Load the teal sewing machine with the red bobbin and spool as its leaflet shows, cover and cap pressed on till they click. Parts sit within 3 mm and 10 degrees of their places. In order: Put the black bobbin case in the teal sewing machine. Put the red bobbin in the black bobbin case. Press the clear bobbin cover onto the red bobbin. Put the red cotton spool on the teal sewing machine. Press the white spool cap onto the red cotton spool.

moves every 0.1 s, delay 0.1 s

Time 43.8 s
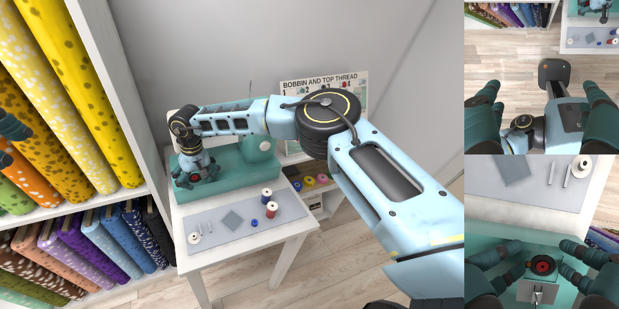C541 R476620349501600499413501450046t519469616i519531615m481531615r481469615e545543320 L440524277500600500595500531112t519566631i519434631m481434631r481566631e407497213 E482542

R544502462500481501500i500501500
R546507462500480501500
R546512463500480500500
R541516467500485500500
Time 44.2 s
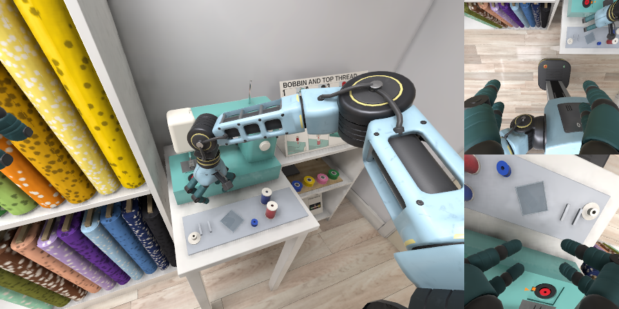C541 R490621338500600501425500434047t518468616i519532616m481532616r481468616e562539320 L440524277500600500595500531112t519566631i519434631m481434631r481566631e407497214 E482542

R535519473500489500500
R526520481
R517519487
R509513493
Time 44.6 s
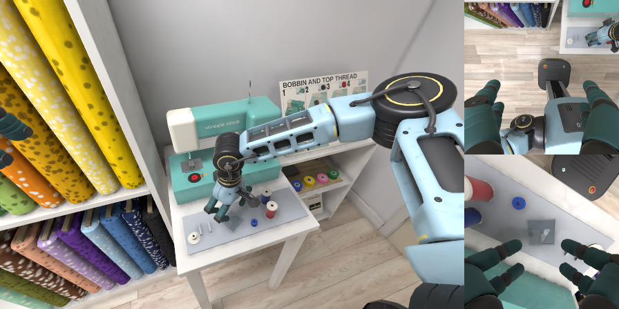C541 R501627330499600501434500425047t518468616i519532616m481532616r481468616e570540319 L440524277500600500595500531112t519566631i519434631m481434631r481566631e407497214 E482542

hold
hold
hold
hold
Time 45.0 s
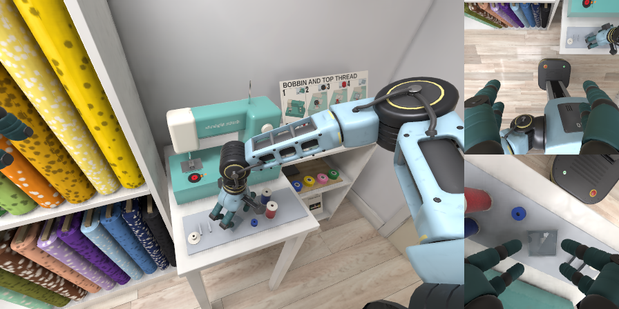C541 R502629329500600501434500425047t518468616i519532616m481532616r481468616e571541319 L440524277500600500595500531112t519566631i519434631m481434631r481566631e407497214 E482542

R499506499
R499514499499500499500
R499521499
R500523499
R500520499
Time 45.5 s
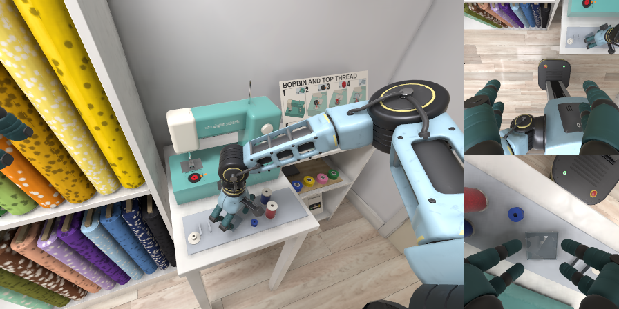C541 R502634328501600500434500425047t518468616i519532616m481532616r481468616e568544320 L440524277500600500595500531112t519566631i519434631m481434631r481566631e407497214 E482542

R500515499
hold
R501504499
hold
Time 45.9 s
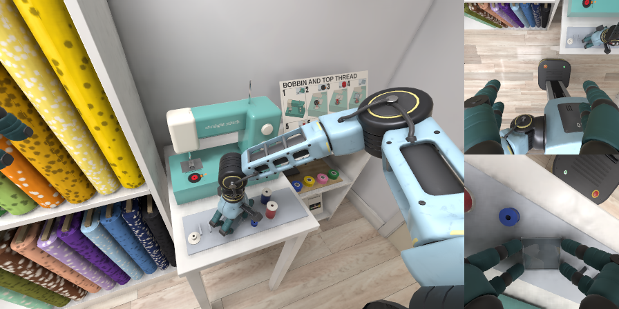C541 R502639328501600500434500425047t518468616i519532616m481532616r481468616e567546320 L440524277500600500595500531112t519566631i519434631m481434631r481566631e407497214 E482542

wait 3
R500500499
hold
R500501500
R500501500
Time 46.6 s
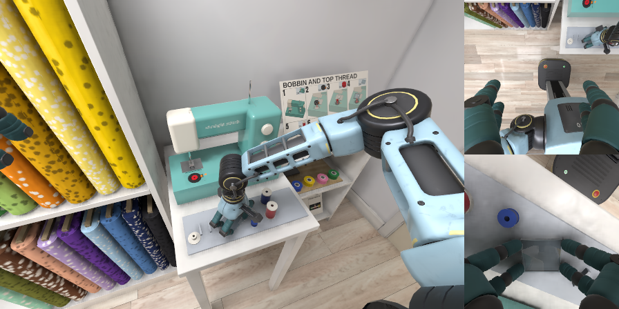C541 R502639328501600500434500425047t518468616i519532616m481532616r481468616e567546320 L440524277500600500595500531112t519566631i519434631m481434631r481566631e407497214 E482542

hold
R500501499t500505495i500495495m500495495r500505495
Rt500502499i500499500m500499500r500501500
Rt500503499i500495498m500495498r500505498
Rt500504498i500493497m500493497r500507497
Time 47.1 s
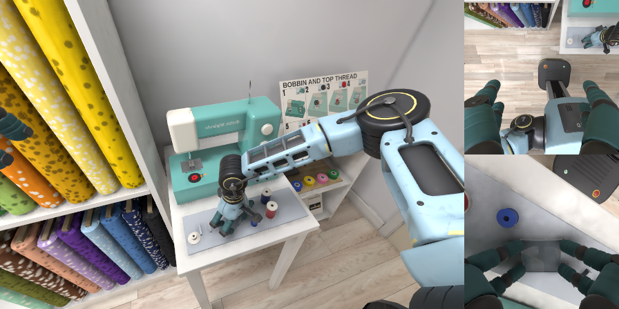C541 R502640328501600500434500425039t519472613i519528613m481528613r481472613e567546320 L440524277500600500595500531112t519566631i519434631m481434631r481566631e407497214 E482542

hold
hold
hold
R501501499
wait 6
R500495500500501500500
R499490500500502500500
R496481502500505500500
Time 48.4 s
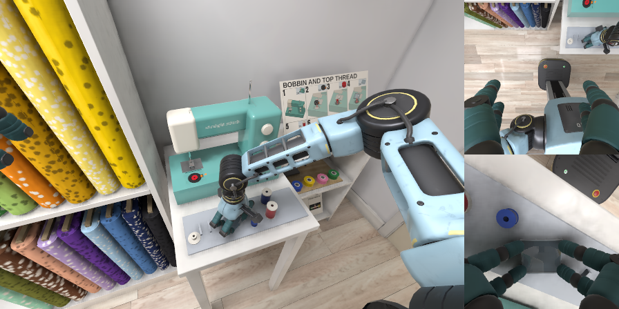C541 R502639329500600500433500425040t519472612i519528613m481528613r481472613e568546320 L440524277500600500595500531112t519566631i519434631m481434631r481566631e407497214 E482542

R493474504500509500500
R488470508501514501500
R482468512501518501500
R478471515501520501500
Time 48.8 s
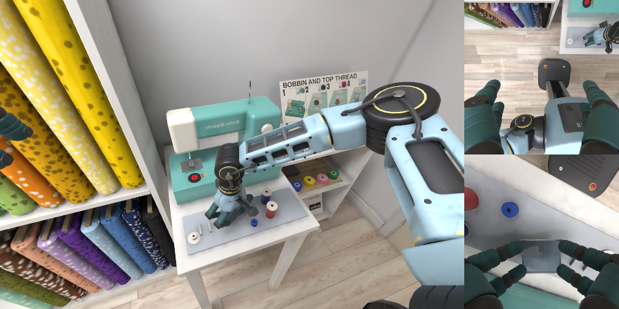C541 R498630331500600500424500435040t519472612i519528613m481528613r481472613e567543320 L440524277500600500595500531112t519566631i519434631m481434631r481566631e407497214 E482542

R474473517501522501500
R472477519501522501500
R470479521501521500500
R468482525501518500500
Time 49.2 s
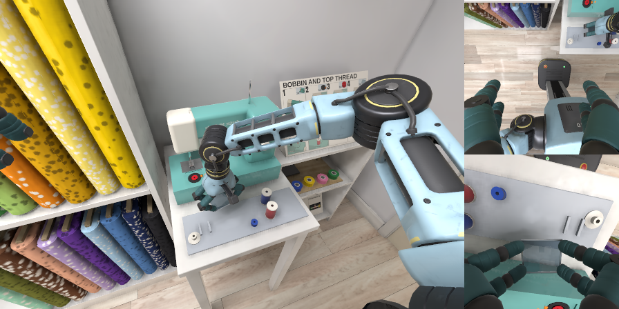C541 R489622337499600501410500456040t519472612i519528613m481528613r481472613e560540320 L440524277500600500595500531112t519566631i519434631m481434631r481566631e407497214 E482542

R465485529501515500500
R464490532501510501500
R464495534
R470501533
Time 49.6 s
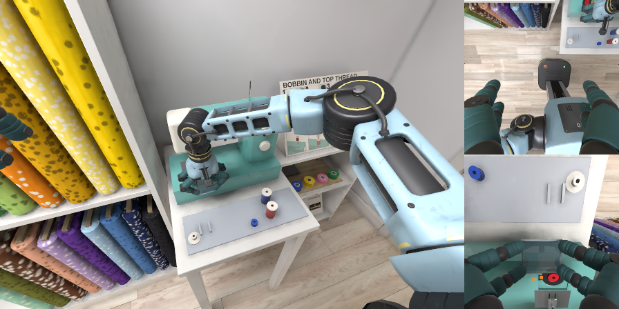C541 R478618348500600501405500468040t519472612i519528613m481528613r481472613e547543320 L440524277500600500595500531112t519566631i519434631m481434631r481566631e407497214 E482542

R476505530
R484508523
R491508517
R496506510
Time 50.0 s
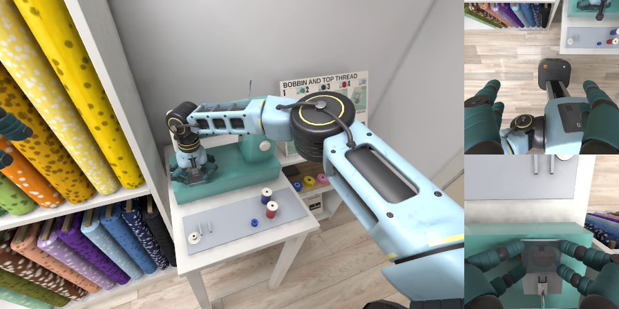C541 R471620356500600501405500469040t519472612i519528613m481528613r481472613e537548319 L440524277500600500595500531112t519566631i519434631m481434631r481566631e407497213 E482542

hold
hold
hold
hold
R501500499
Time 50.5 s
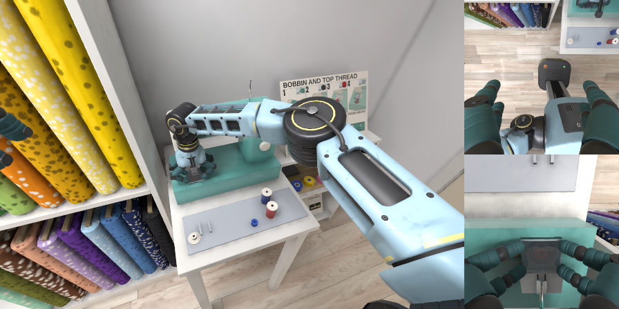C541 R471621358499600502405500469040t519472612i519528613m481528613r481472613e536549319 L440524277500600500595500531112t519566631i519434631m481434631r481566631e407497214 E482542

R501502499501500500500
R501504499
R501504499
R501503499
hold
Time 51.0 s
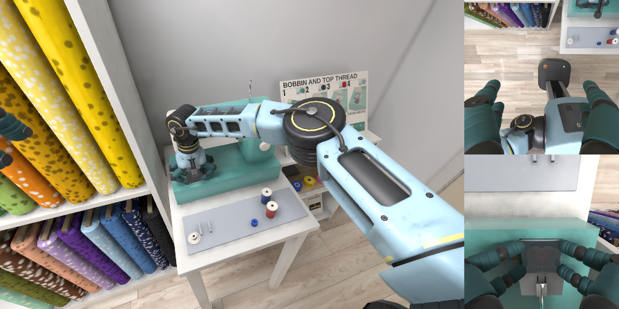C541 R471622358499600503405500469040t519472612i519528613m481528613r481472613e536549319 L440524277500600500595500531112t519566631i519434631m481434631r481566631e407497214 E482542

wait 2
Rt500502500i500497499m500497499r500503499
R501498499t500501500i500501500m500501500r500501500
R501497500t500497502i500503502m500503502r500497502
R500496500t500497502
R501496499t500502499i500497499m500497499r500503499
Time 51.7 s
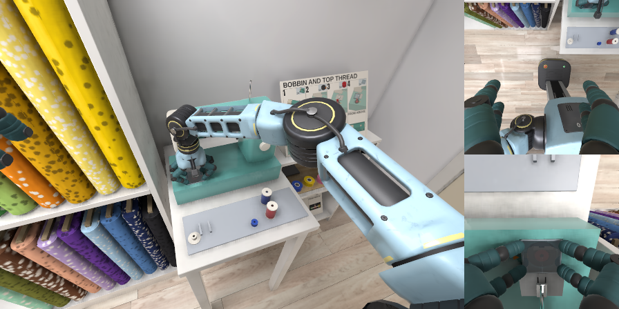C541 R471622358499600503405500469042t519471614i519529613m481529613r481471613e536549319 L440524277500600500595500531112t519566631i519434631m481434631r481566631e407497214 E482542

R501497498499500500500t500506497i500492496m500492496r500508496
R502498498t500503497i500497497m500497497r500503497
Rt500501497i500499497m500499497r500501497
R501501499t500500499i500500499m500500499r500500499
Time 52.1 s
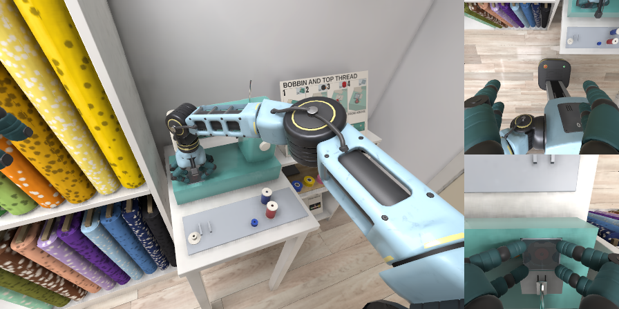C541 R471621357500600502405500469034t519474611i519525611m481525611r481475611e536549319 L440524277500600500595500531112t519566631i519434631m481434631r481566631e407497214 E482542

R501503499t500503499i500496498m500496498r500504498
R501506499t500501499i500499499m500499499r500501499
R501507499i500501500m500501500r500499500
R501507499t500499500
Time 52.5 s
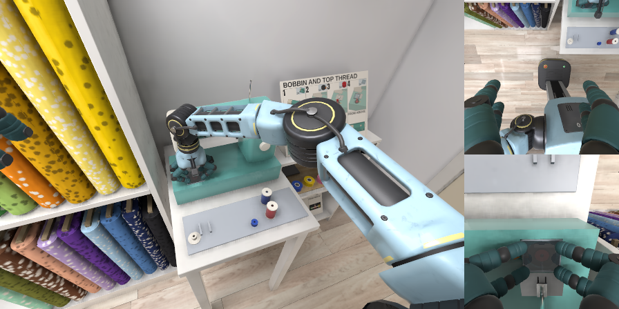C541 R471623357500600502405500469031t519476610i519523609m481523609r481477609e535550319 L440524277500600500595500531112t519566631i519434631m481434631r481566631e407497214 E482542

R501506499
R501508499
R501510500t500499501i500502501
R501511500m500502501r500498501
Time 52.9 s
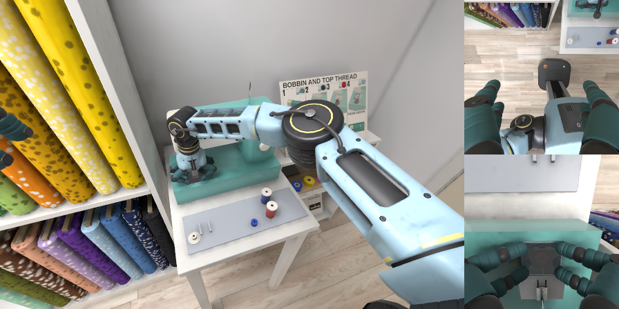C541 R471624358499600502405500469032t519475609i519524609m481524609r481476609e535551319 L440524277500600500595500531112t519566631i519434631m481434631r481566631e407497214 E482542

R501512500i500503501
R501513500t500498502i500503502m500502502
R500501500r500497502
R500500500m500503502
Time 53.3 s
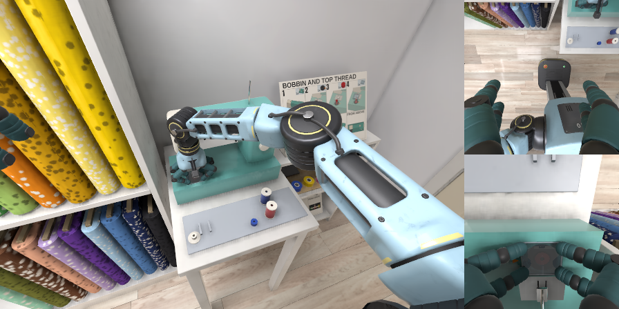C541 R470624358499600502405500469032t519476608i519524608m481524609r481476609e534551320 L440524277500600500595500531112t519566631i519434631m481434631r481566631e407497215 E482542

Rt500497503i500504503r500497502
R501501500m500503502
hold
Ri500503502r500498501
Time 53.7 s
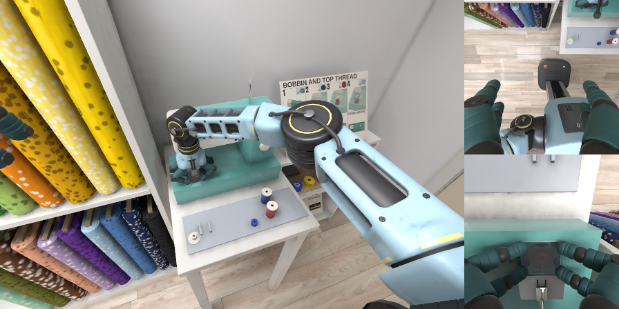C541 R471623358500600501405500469034t519475610i519525610m481526610r481474610e535551319 L440524277500600500595500531112t519566631i519434631m481434631r481566631e407497214 E482542

R501501499
R502497499t500497502
R502494499
R502490499m500500499r500500499
R501488499t500500499i500500499m500499499r500501499
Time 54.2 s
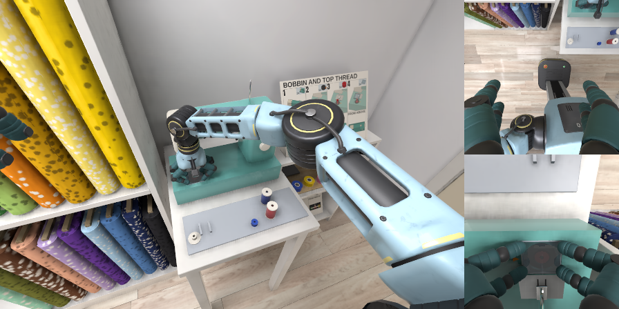C541 R471622357500600502405500469038t519473612i519527611m481527611r481473611e536549319 L440524277500600500595500531112t519566631i519434631m481434631r481566631e407497214 E482542

R501489499t500502498i500499499
R500492499
R500495499i500499499
hold
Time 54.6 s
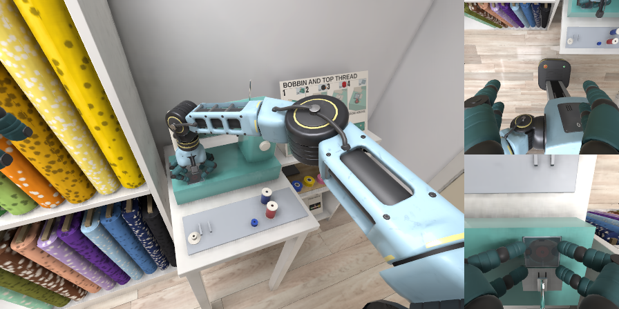C541 R471619357499600502405500469035t519474610i519526610m481526610r481474610e536548319 L440524277500600500595500531112t519566631i519434631m481434631r481566631e407497214 E482542

hold
R501499499
hold
Rt500499501i500501501m500501501r500499501
R507499495
R514498488t500499501
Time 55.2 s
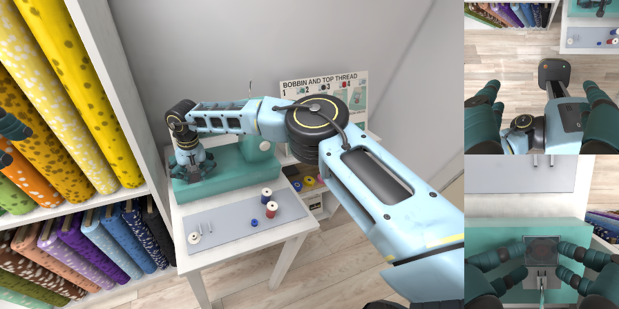C541 R471619357500600502405500469035t519474610i519526610m481526610r481474610e537548319 L440524277500600500595500531112t519566631i519434631m481434631r481566631e407497214 E482542

R528495481503497501500t500499501i500501501
R543493476506493502500
R552492474510489504500
R555493474512486506500
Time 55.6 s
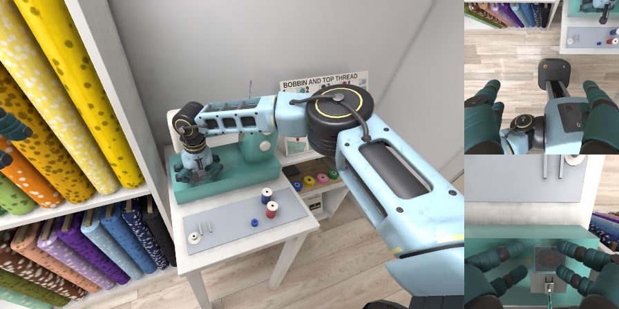C541 R480618352498600507406500465037t519473611i519527611m481527611r481474611e553541320 L440524277500600500595500531112t519566631i519434631m481434631r481566631e407497213 E482542

R553494476513484507500
R550495478513484508500
R549496480513484508500
R548498480513483509500
